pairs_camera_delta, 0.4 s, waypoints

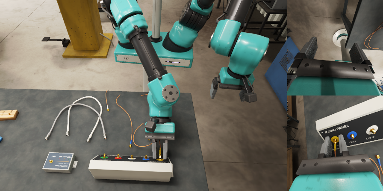R 54 193 591, -2 99 -12, -98 0 19, 22. L 305 -5 654, 1 67 74, -99 -10 10, 94. Camera 633, -1 -67 -74

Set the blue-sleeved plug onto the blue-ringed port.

R: position x=+0 y=+0 z=+0 rotation rx=+0.4 ry=-3.9 rz=+0.4
